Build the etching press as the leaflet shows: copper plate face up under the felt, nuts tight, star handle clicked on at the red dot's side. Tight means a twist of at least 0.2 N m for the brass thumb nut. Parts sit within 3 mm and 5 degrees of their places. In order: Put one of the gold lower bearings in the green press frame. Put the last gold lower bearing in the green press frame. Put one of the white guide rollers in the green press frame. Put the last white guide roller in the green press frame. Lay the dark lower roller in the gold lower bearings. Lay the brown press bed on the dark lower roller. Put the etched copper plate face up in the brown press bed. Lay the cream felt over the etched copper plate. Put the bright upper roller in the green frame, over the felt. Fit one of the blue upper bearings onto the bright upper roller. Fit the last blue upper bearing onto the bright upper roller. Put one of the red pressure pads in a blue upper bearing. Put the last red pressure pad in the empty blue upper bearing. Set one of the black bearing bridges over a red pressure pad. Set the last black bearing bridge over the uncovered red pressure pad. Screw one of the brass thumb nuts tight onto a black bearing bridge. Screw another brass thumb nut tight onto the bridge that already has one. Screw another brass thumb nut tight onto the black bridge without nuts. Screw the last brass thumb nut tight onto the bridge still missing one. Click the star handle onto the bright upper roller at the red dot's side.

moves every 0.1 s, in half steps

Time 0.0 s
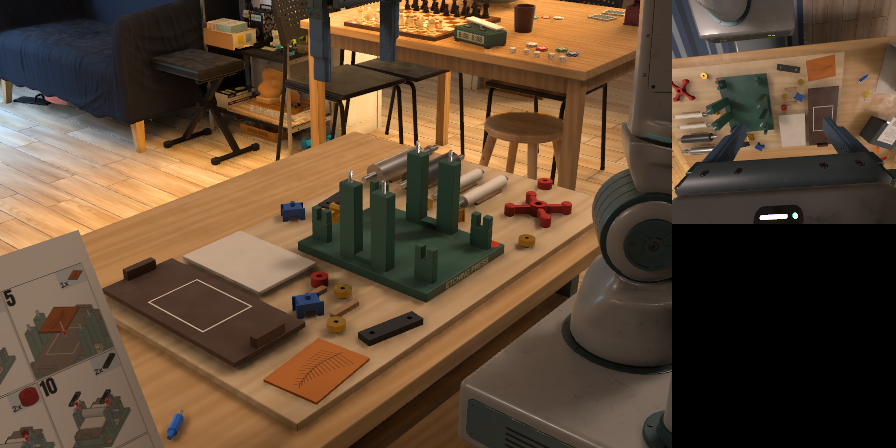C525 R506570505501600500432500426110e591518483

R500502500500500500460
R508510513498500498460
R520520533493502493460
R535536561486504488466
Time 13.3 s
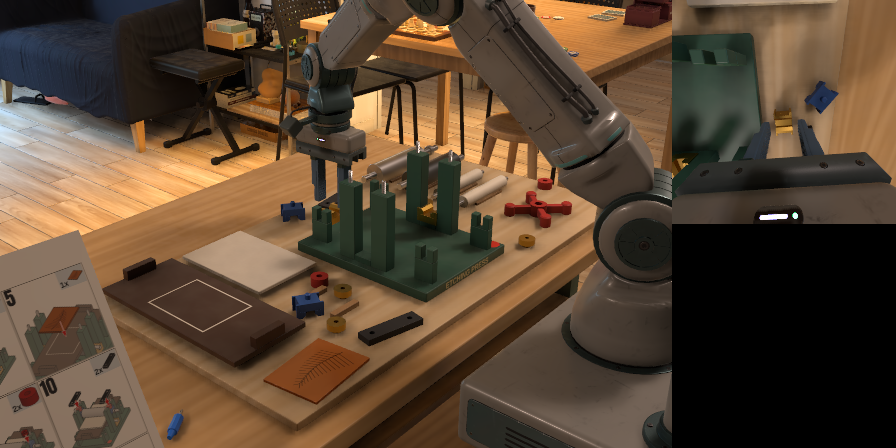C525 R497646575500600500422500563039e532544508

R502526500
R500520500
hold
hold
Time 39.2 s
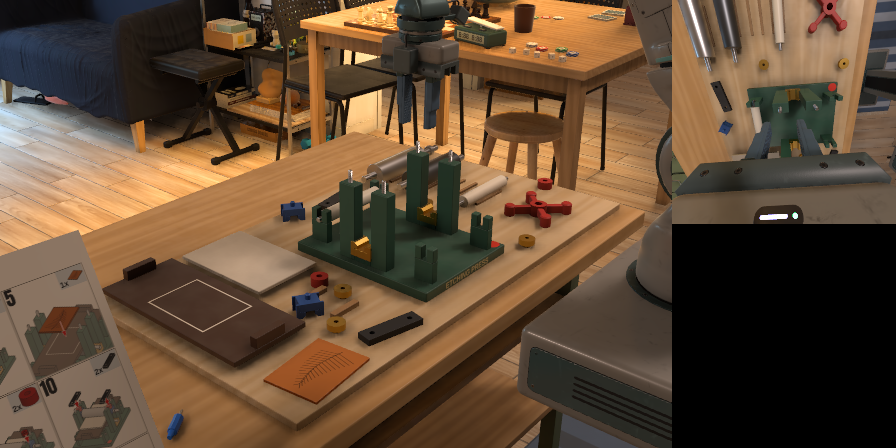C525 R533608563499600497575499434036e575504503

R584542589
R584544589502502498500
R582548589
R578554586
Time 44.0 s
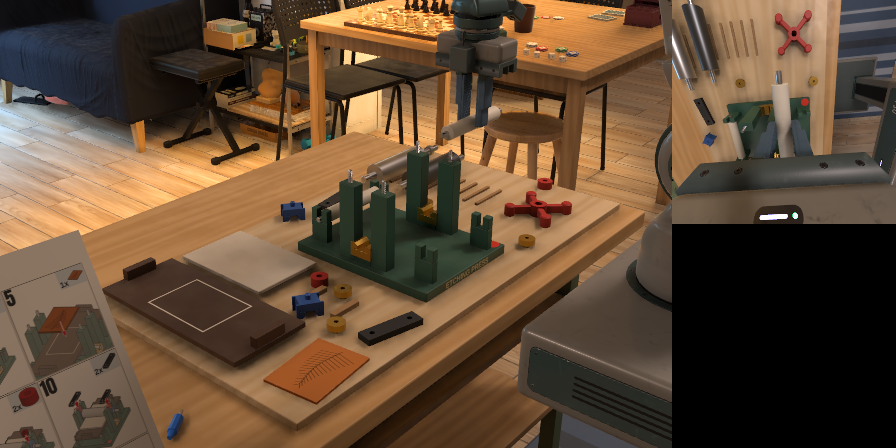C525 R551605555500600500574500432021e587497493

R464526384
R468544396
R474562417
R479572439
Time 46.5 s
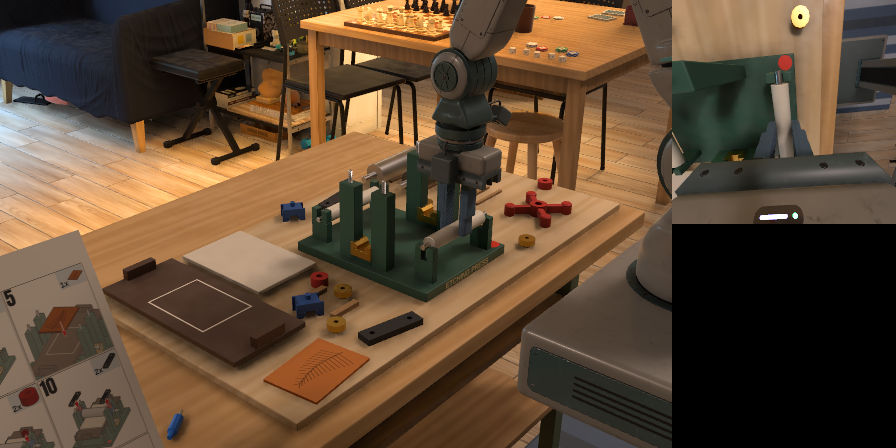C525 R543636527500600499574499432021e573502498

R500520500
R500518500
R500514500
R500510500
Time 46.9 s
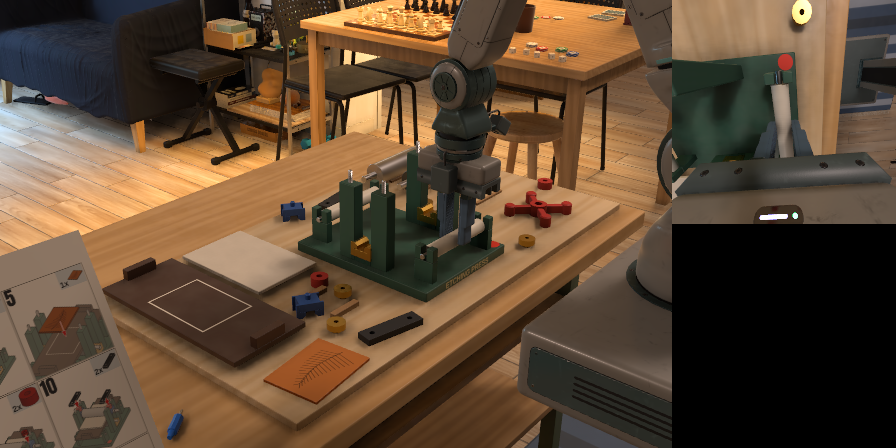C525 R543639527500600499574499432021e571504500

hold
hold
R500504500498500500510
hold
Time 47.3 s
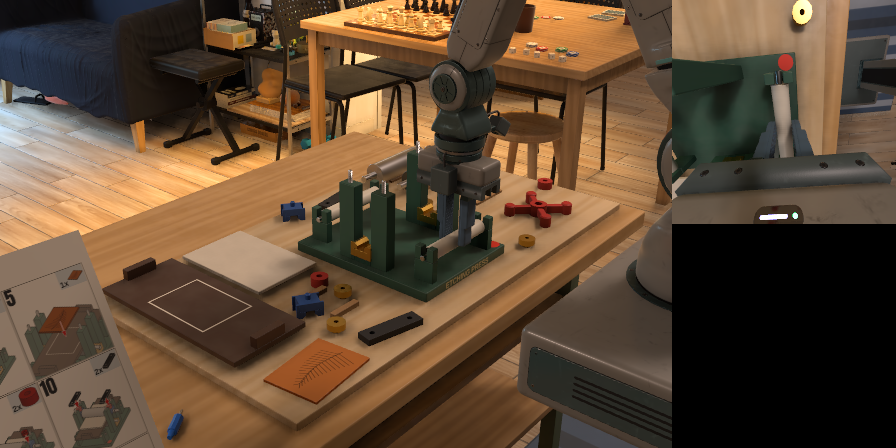C525 R543640527501600499574499432022e570504500

hold
hold
hold
hold
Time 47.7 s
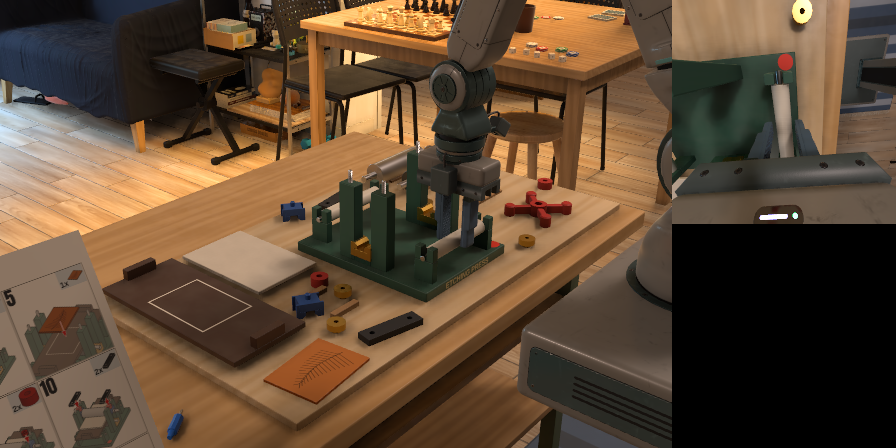C525 R543640527500600498574499432031e570504500

hold
R500478500
R500450500
R501422506
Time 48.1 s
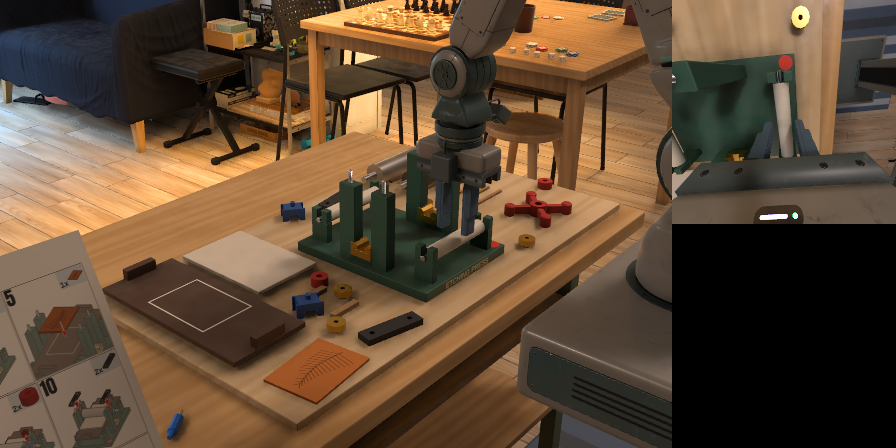C525 R543633527500600498574499432031e574502498

R502414514
R501414530
R500420547500500500523
R500434571
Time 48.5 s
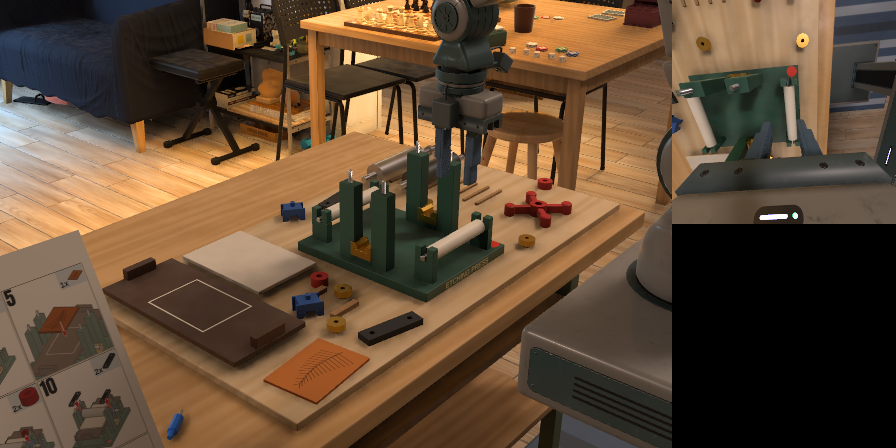C525 R543616534500600499574499432051e584497490

R502450593
R502472615e480514538
R500490630500498500500
R501506636
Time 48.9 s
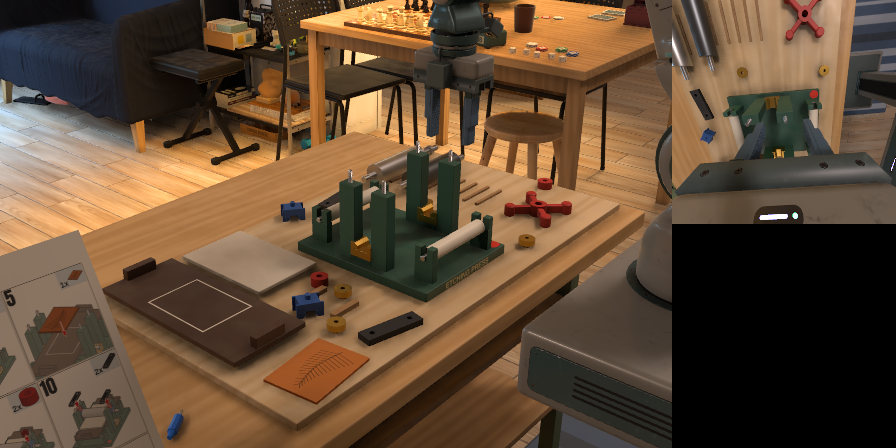C525 R543611554500600498574499433054e581499497

R503516637
R503520635502500500500
R501522634
R501526634
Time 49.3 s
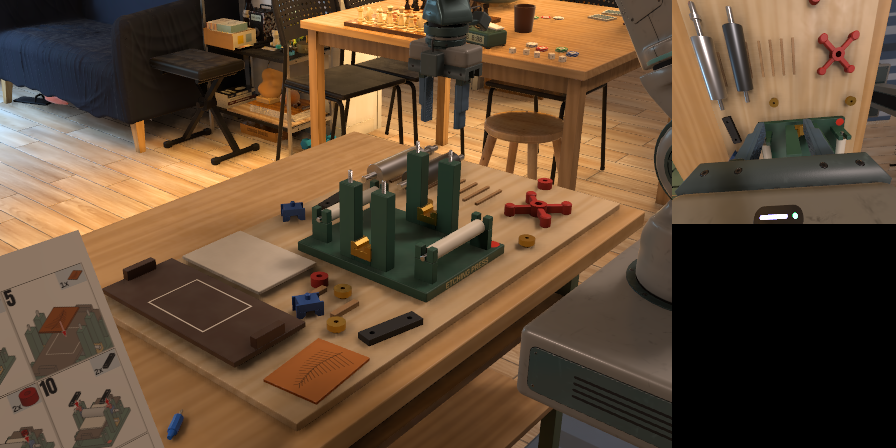C525 R543614585501600498574498433054e575510515

R501530634
R501542624
R499554612
R499568587
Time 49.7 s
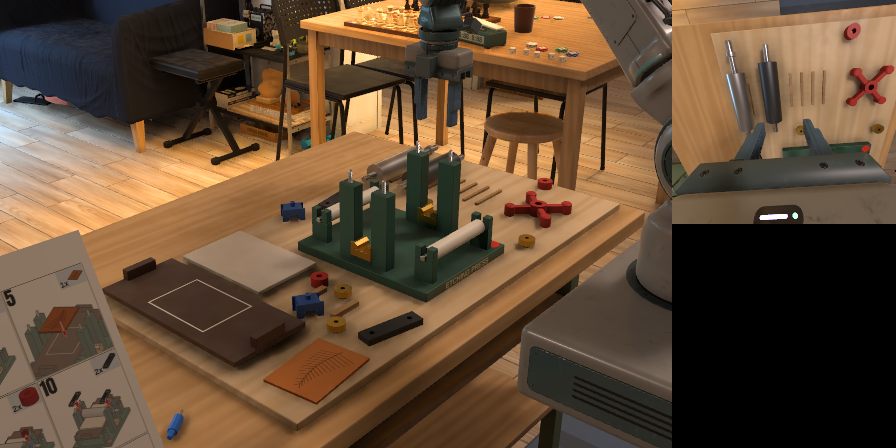C525 R543621606501600498574498433054e571526534

R499574565
R500572536
R499562516
R499538504
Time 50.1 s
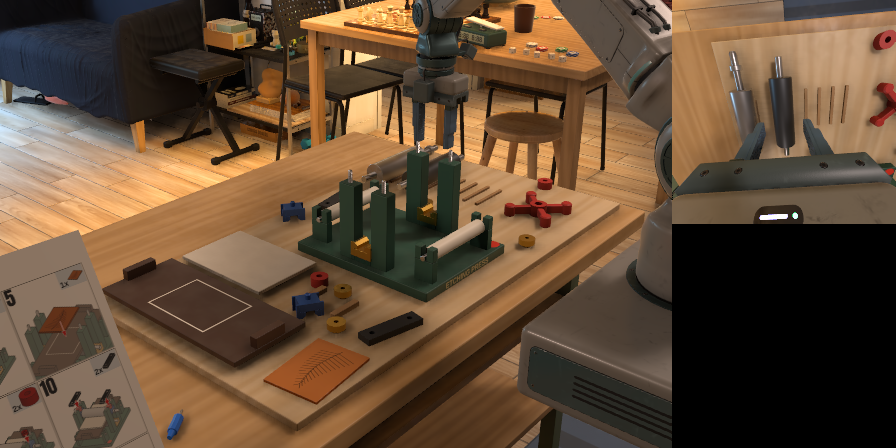C525 R543636616501600498574499433054e570538543

hold
R500502500
hold
hold
R500524500
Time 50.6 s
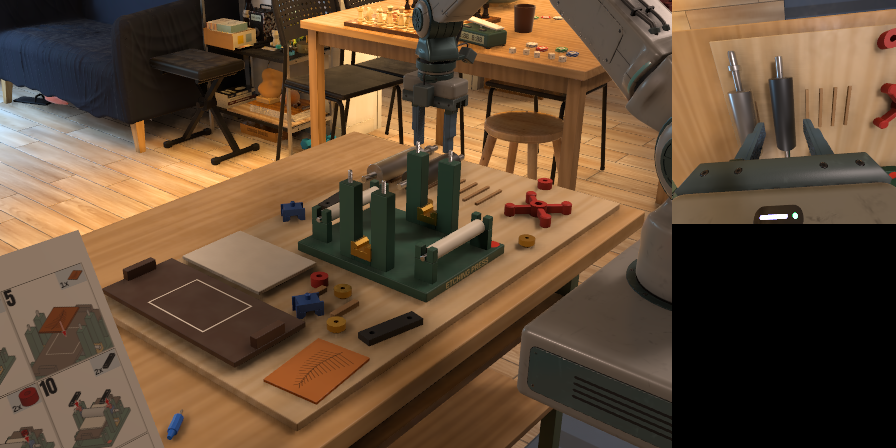C525 R543636616500600499574499433054e570539543

R500548500
R500564500500502500500e490526510
R500558500e489524508
R500544498
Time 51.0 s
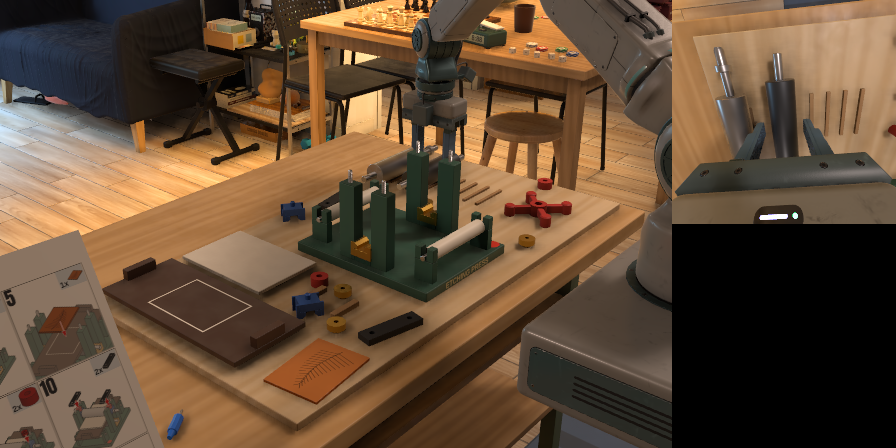C525 R543645616500600499574499433054e568544545

R502528500
R500514500
R500506500
hold
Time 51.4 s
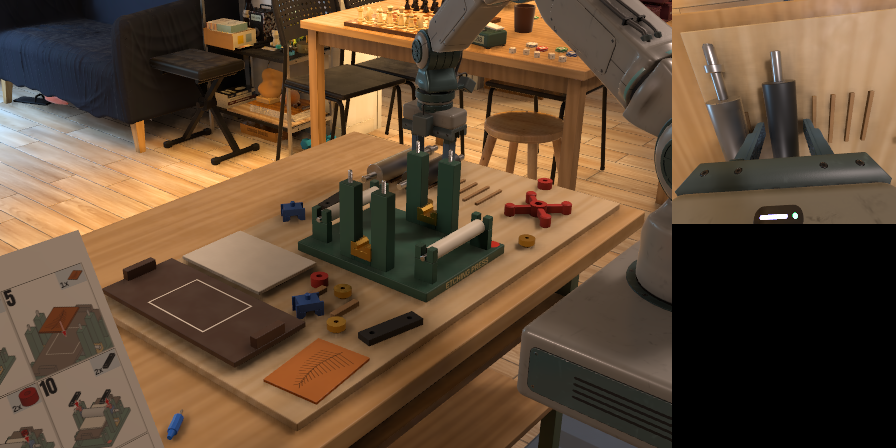C525 R543650616500600499574499432054e568546546

hold
R500502500500500500460
R500502500500500500460
R500502500500500500460
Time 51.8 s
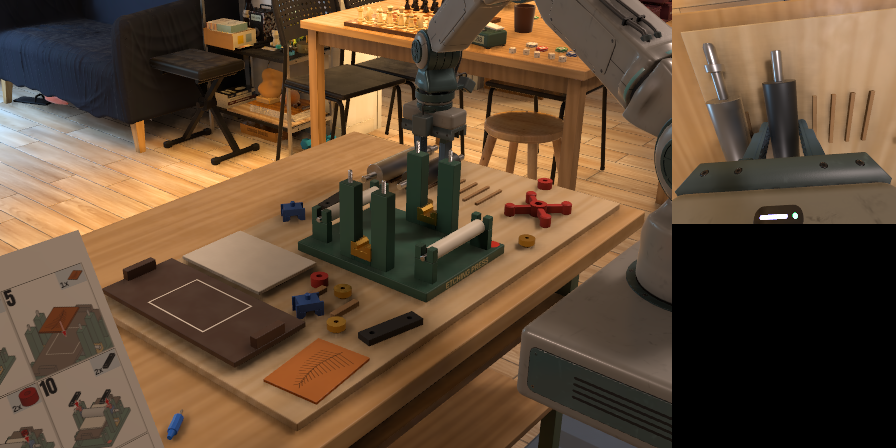C525 R543650616500600499574499432039e568546546

R502502500500500500490
R502502500500500500490
R502502500498500500490
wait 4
R500478500
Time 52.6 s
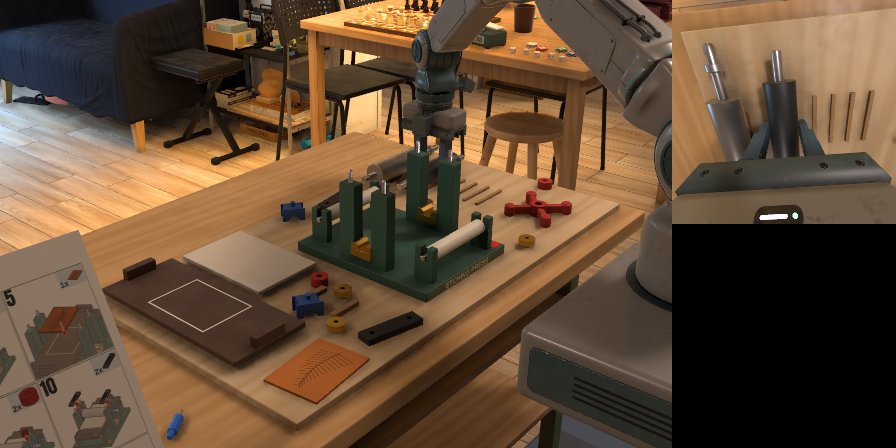C525 R543650616500600499574499433040e568546546

R500452498
R497420494
R496402487
R492394475
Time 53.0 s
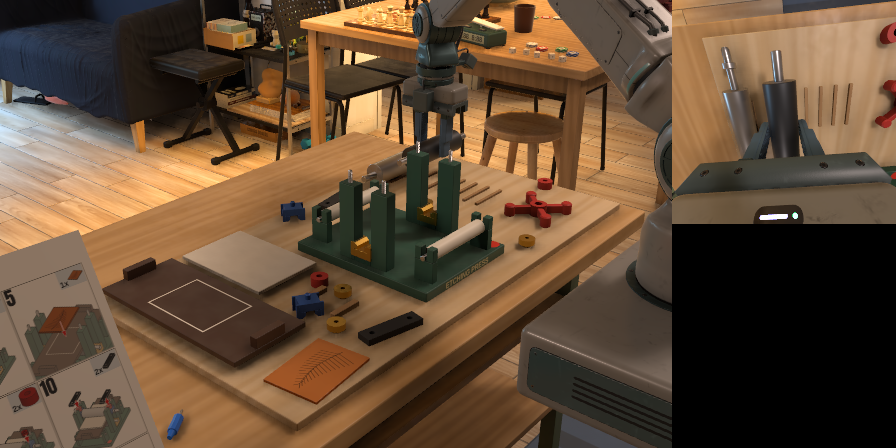C525 R543636614500600498574499432040e570539543

R489400461
R485408446
R480420430
R475428411e499424421
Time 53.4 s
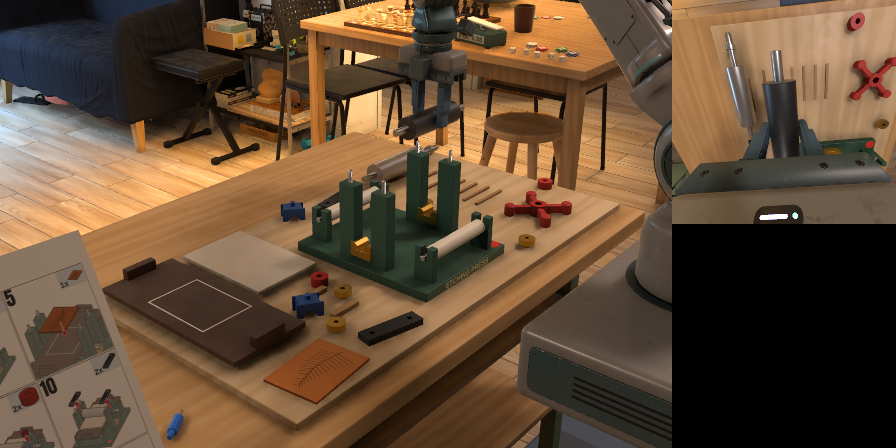C525 R539620603500600498574499432040e571525533

R472434393500498500500
R467444380
R467454378
R466462376
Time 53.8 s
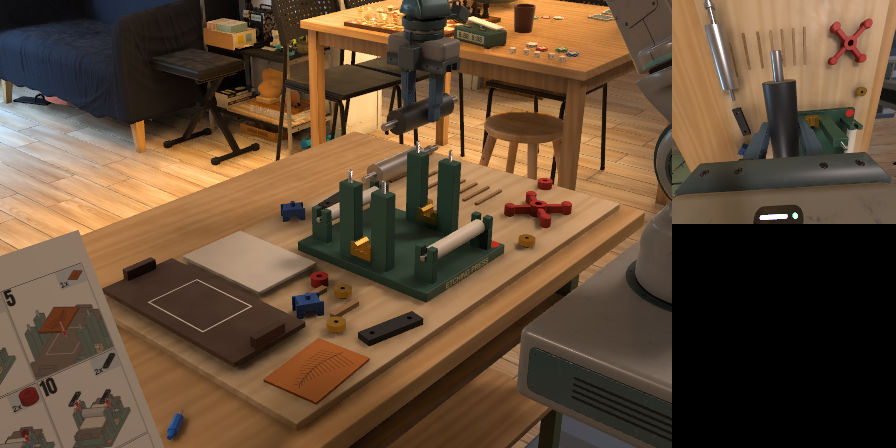C525 R534611582500600499574499433040e571511515

R466466374
R466468372
R466476374500498500500
R471496387
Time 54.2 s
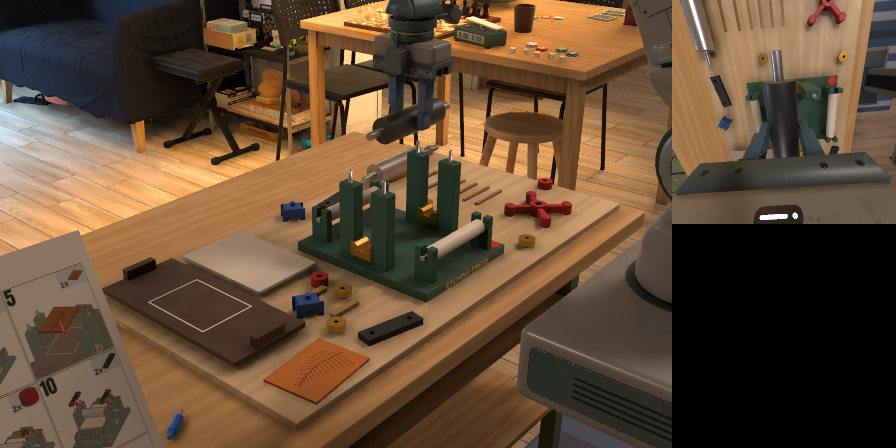C525 R527606554500600499574499433040e575502500

R476518407
R486532442
R493534473
R499522492
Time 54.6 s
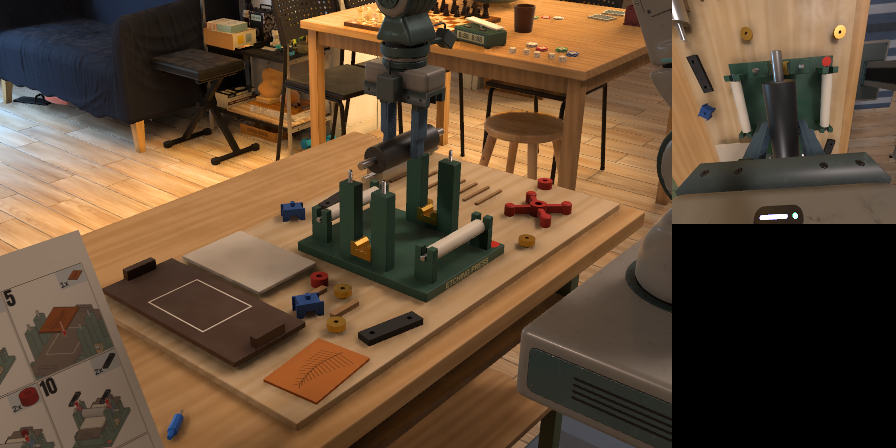C525 R524612544500600499575499433040e574501495

hold
hold
hold
hold
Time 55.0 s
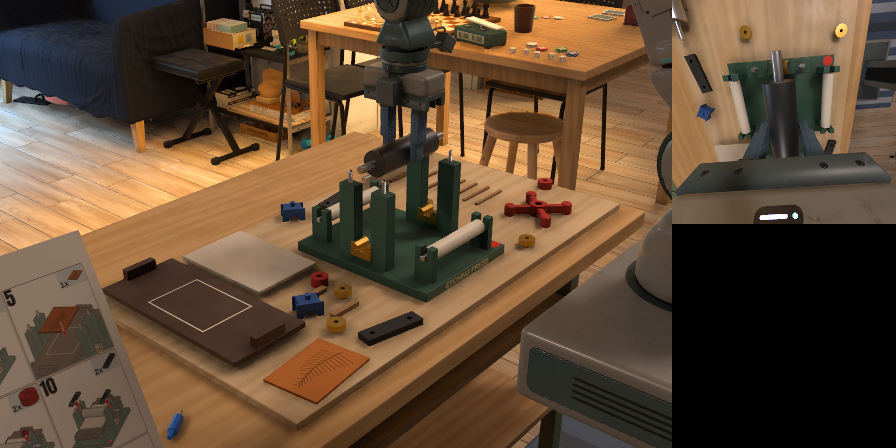C525 R524613544500600499575499433040e573502496

R500518500
R502542500
R502562500
R500564500e467520520
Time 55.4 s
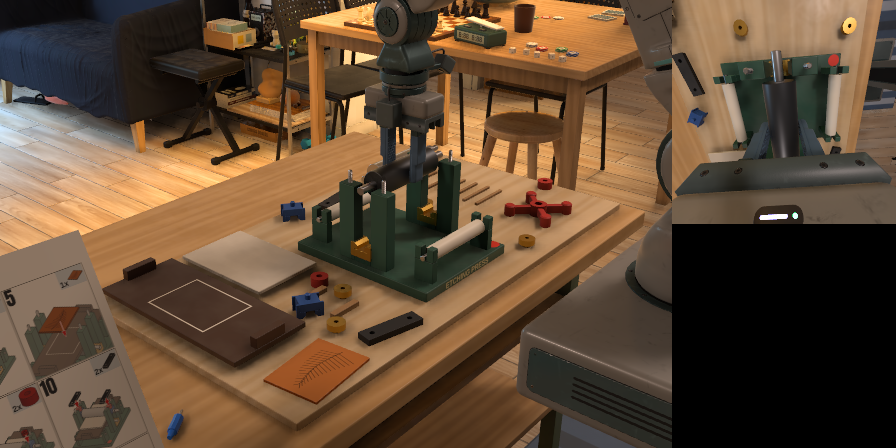C525 R524621544500600499575499433040e570504499

R500566498
R502564498
R502550500
R502530500
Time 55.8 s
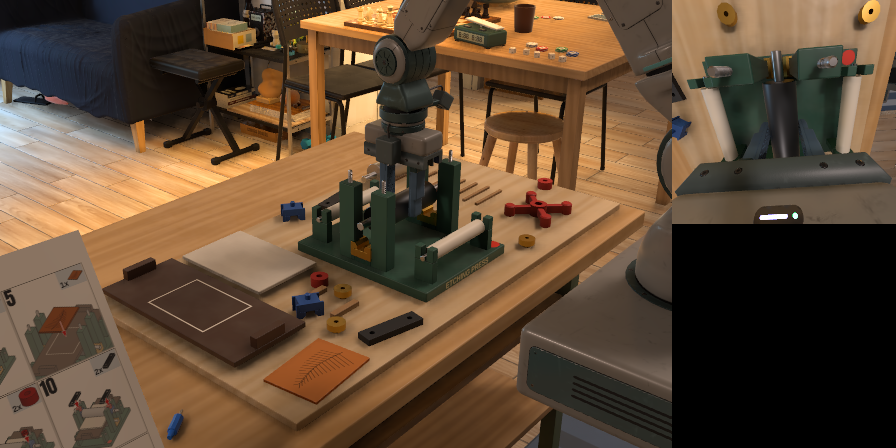C525 R524636544500600499575499433040e563510504

R502514498
R502506498
R502504500
R500504500
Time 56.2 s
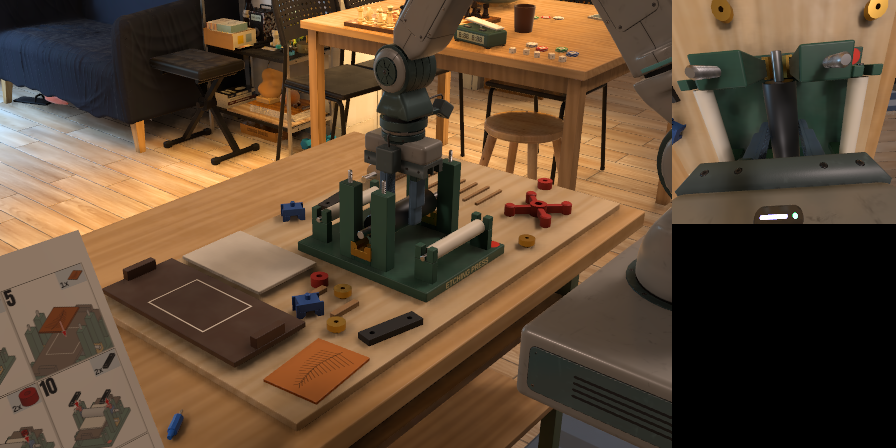C525 R524639544500600499575499433040e561511506

R500504500
R500500500
R502498500
hold
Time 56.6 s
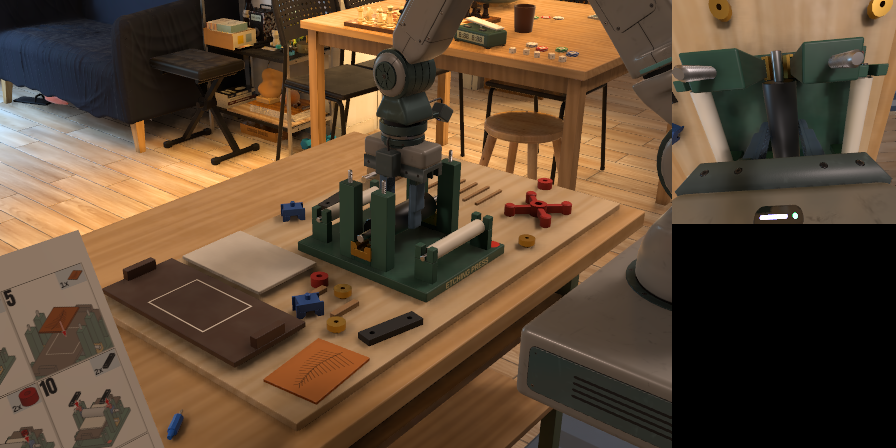C525 R524640544500600499575499433040e560512507

hold
hold
R500500498
R500508498
R500512498
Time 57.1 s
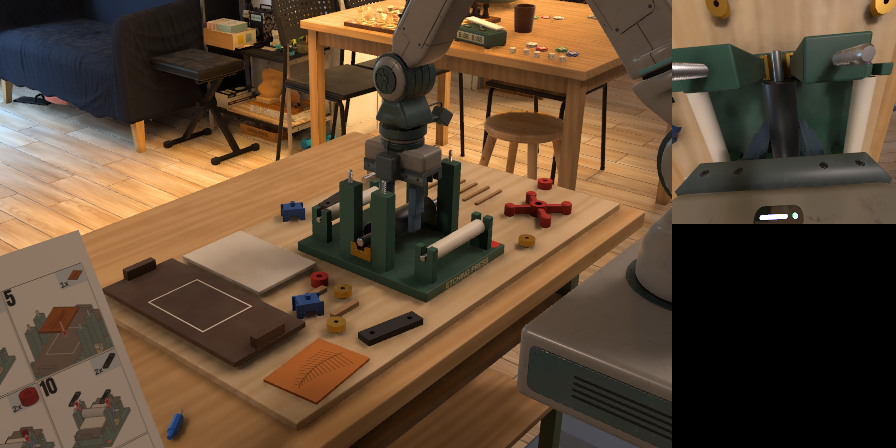C525 R524642544500600499575499433040e560513507

R502508500
R502504500
R502500500
hold
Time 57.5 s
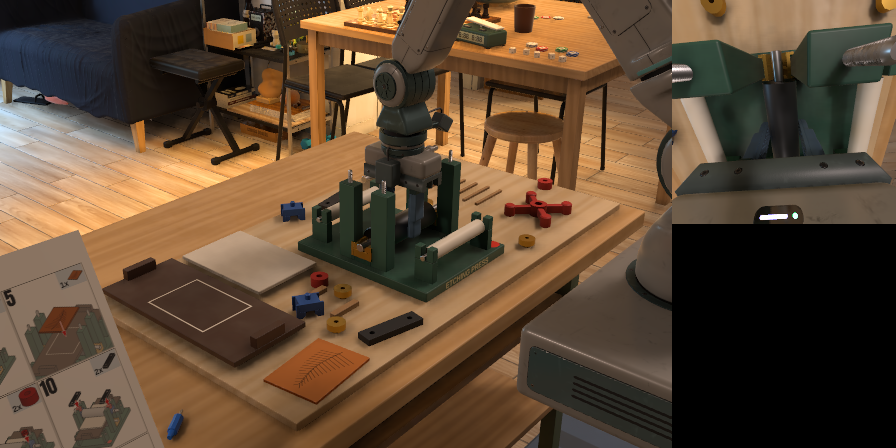C525 R524644544500600499574499433040e559514509

hold
hold
R502502498500498500510
hold
hold
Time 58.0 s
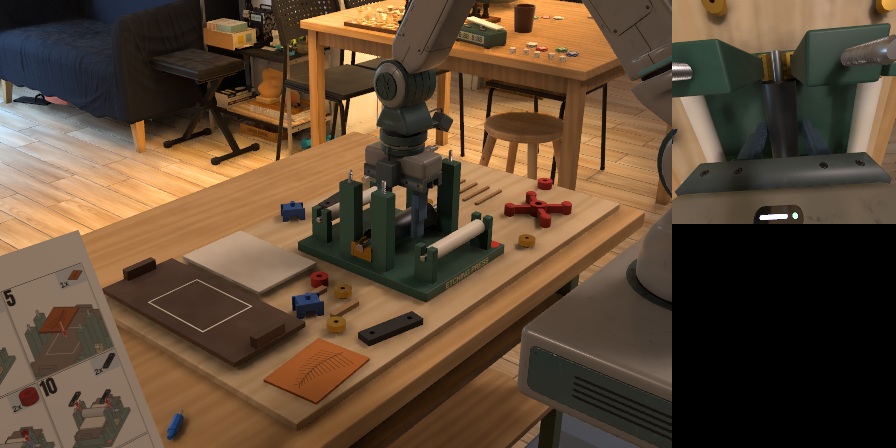C525 R524644544500600499575499434050e559514508

hold
hold
hold
hold
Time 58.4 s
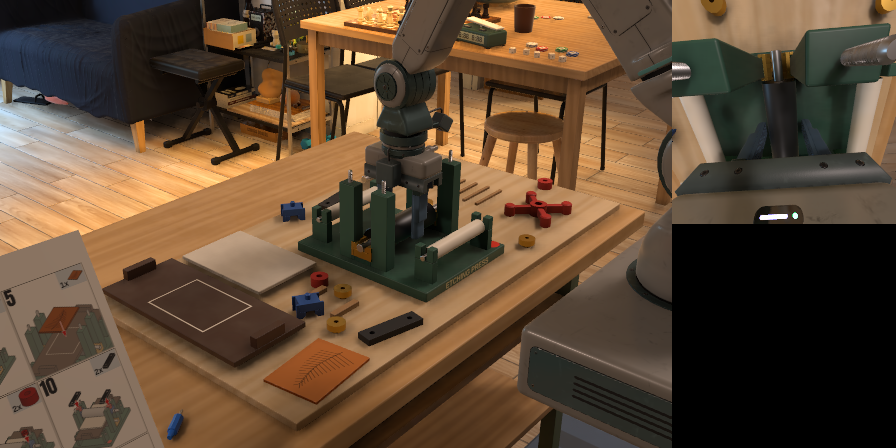C525 R524644543500600499575499434050e559514508

R500478502
R500450502
R500422500
R497412496
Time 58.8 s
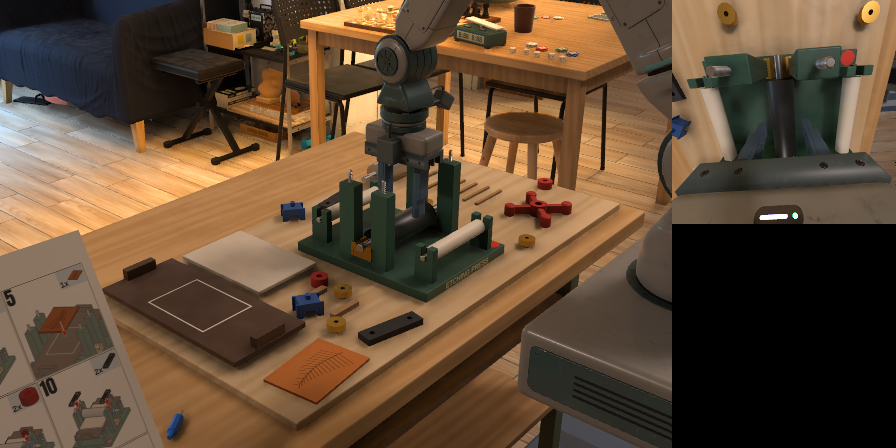C525 R524633544500600499575499434050e563509505

R493406493500500502500
R489408486503500504500
R483414470505500505500
R472426454507502507480
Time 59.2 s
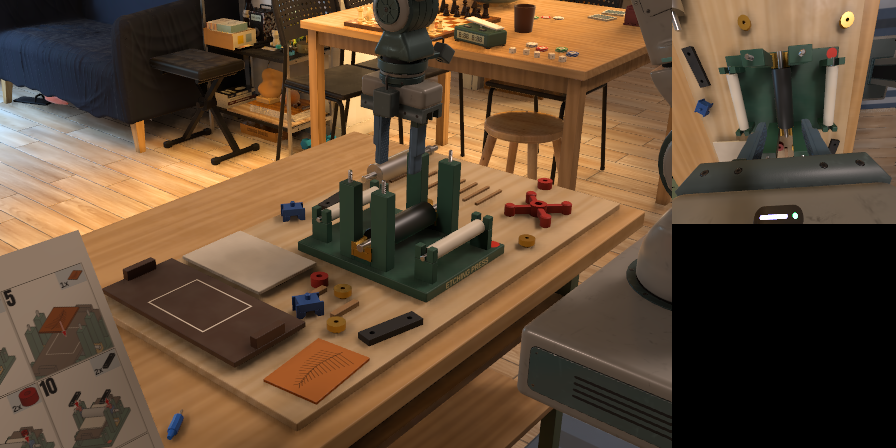C525 R521614540497600502575503434050e572501495

R458450432510502509500
R447474414512500512500
R438504399513500516500
R435526393515500518500
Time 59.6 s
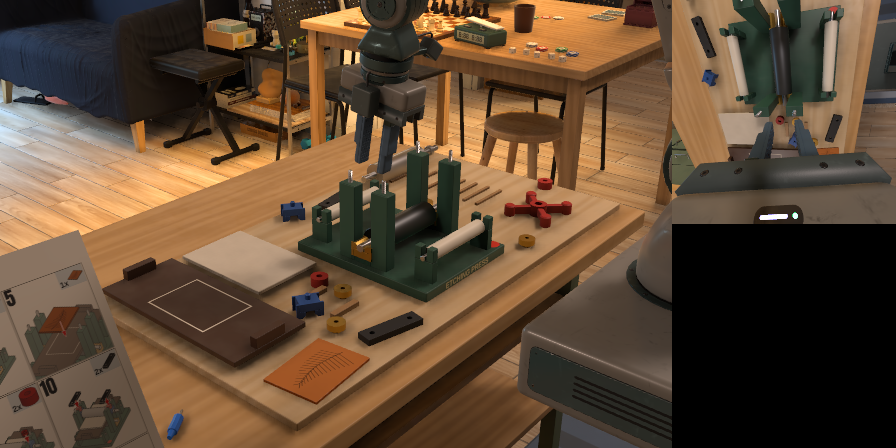C525 R511610522488599510573516434030e577497485

R435546393515500516500
R435556393515500516500e459510448
R435562395513500518500e446516436
R438564397513500518500
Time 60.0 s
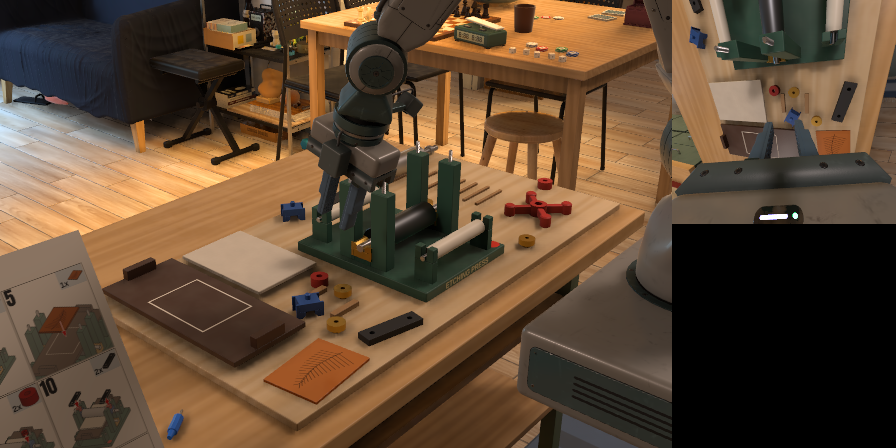C525 R499620504479596519571529436030e568500475

R440564399513502516500
R442564400515502516500e439540393
R443560404513500516500e449548381
R448554411513500514500e462554373
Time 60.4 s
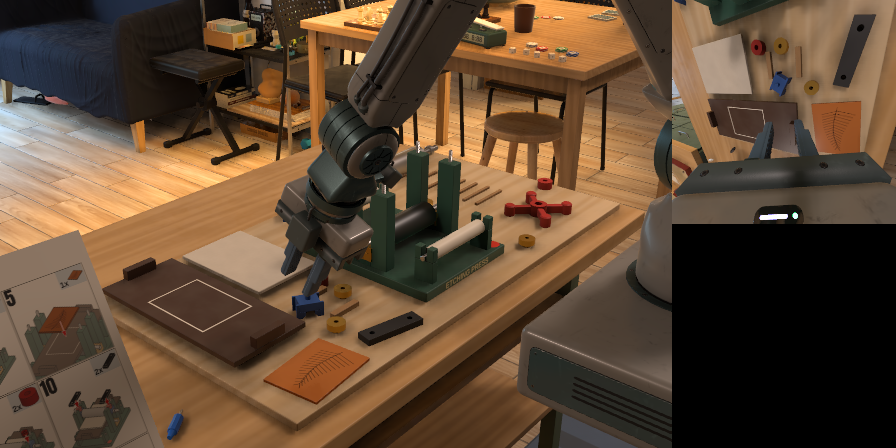C525 R486633482467590529567544440030e554508453

R460542432510500510500
R473530452508500509500
R488516478
hold
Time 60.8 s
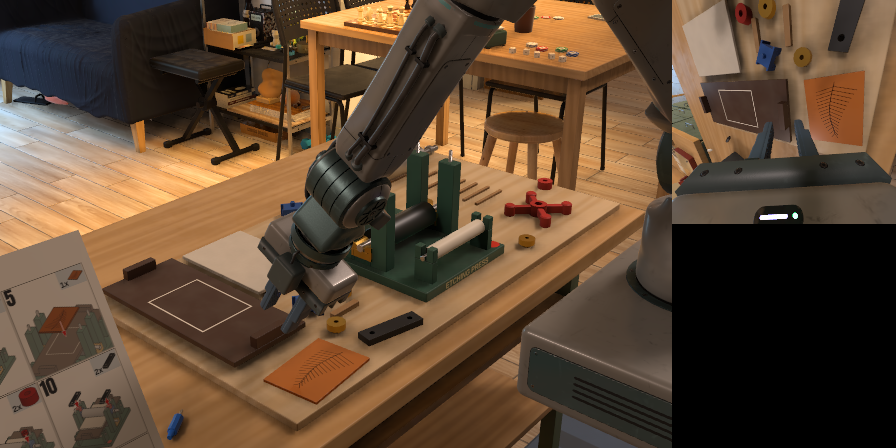C525 R482638474463587533564550442030e550517436

R500502500
hold
hold
R493522509
R487542518
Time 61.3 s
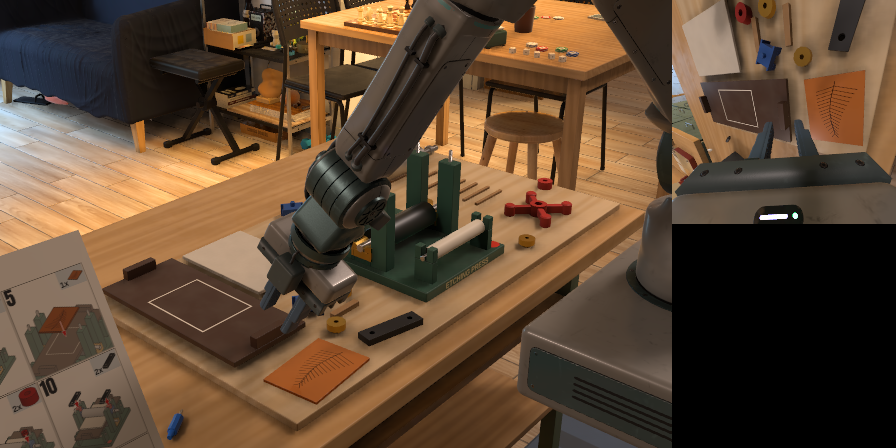C525 R482638474463587533564550442030e549518435

R481556521
R481550518
R486536515
R491524510
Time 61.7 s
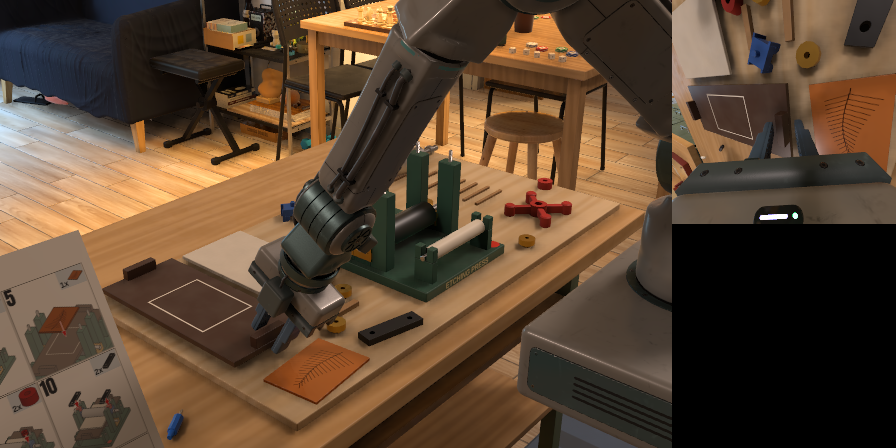C525 R478648478463587533564550442030e541526434

hold
R500506502
hold
hold
R500504502500500500471
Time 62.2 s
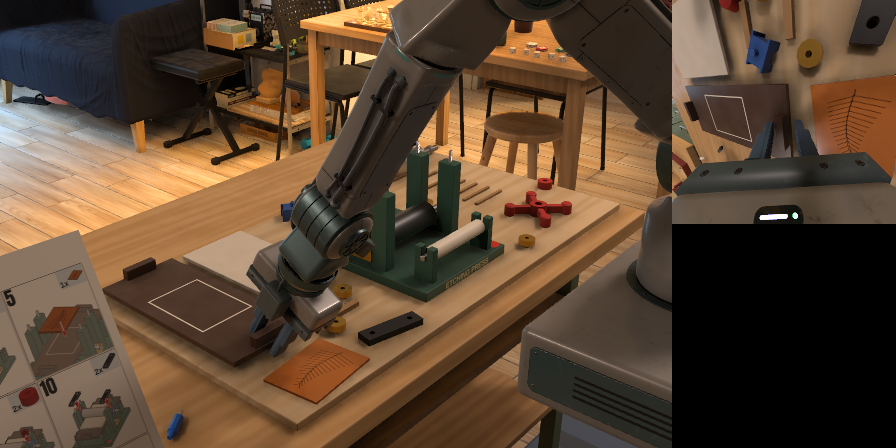C525 R477649478463587533564550442029e541527434

hold
hold
hold
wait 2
R500484502
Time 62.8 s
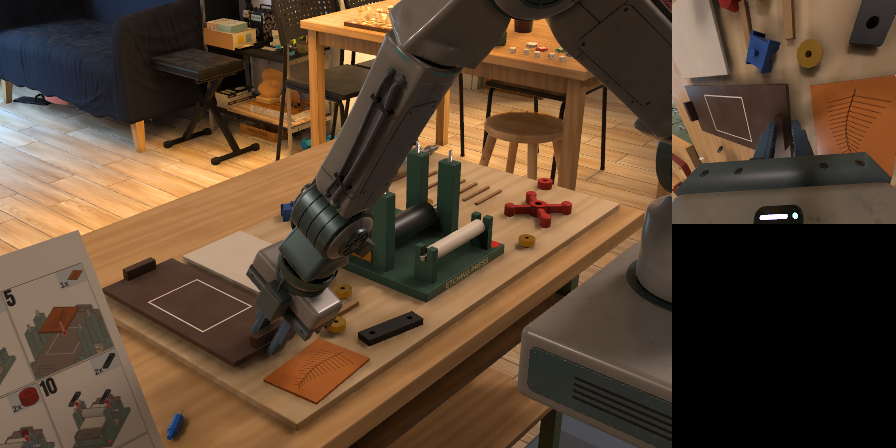C525 R477649478463587533564549442022e540527435

R500464502
R498436502
R499416504
R498404502503502504500
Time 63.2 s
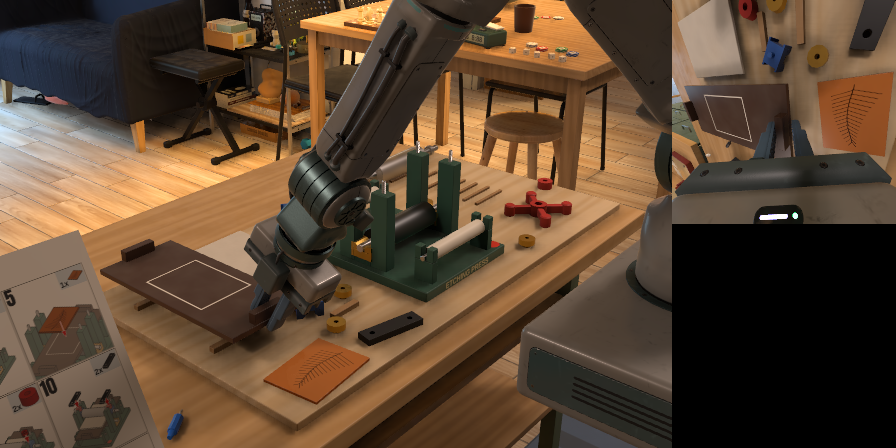C525 R477639478464588532565548441022e546517443

R501400508502506502500
R502400510502508502500
R500400514502512502500
R502402524503518504500
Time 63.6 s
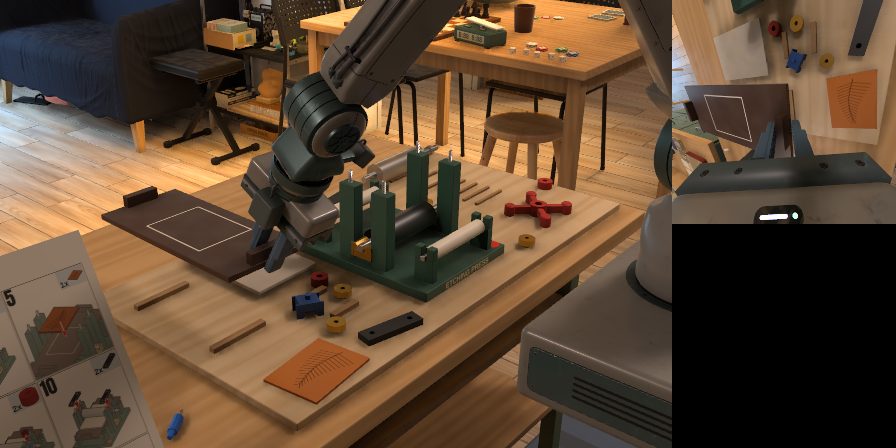C525 R478619480467588534562547437022e558506452

R506406534502526502500
R509424543502536502500
R513448551502544502500
R513476555505550503500
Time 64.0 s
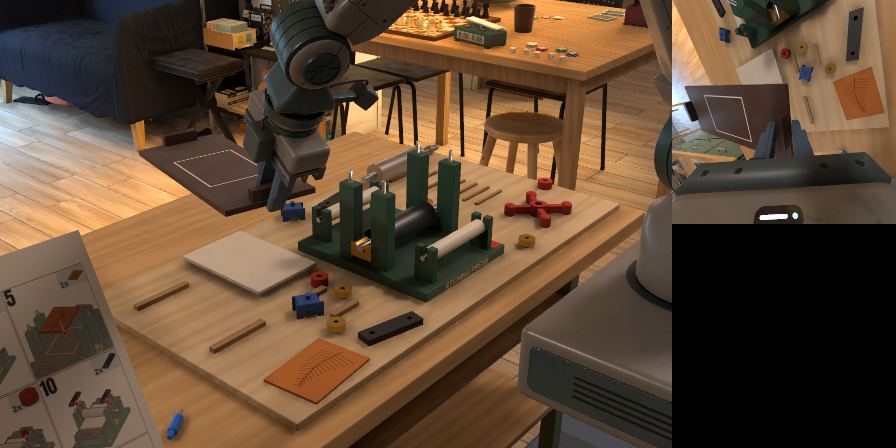C525 R480604488477589540545546424022e564502456

R514492556505550503500
R516500556504550501500
R516502556504550499500
R516502556504550501500
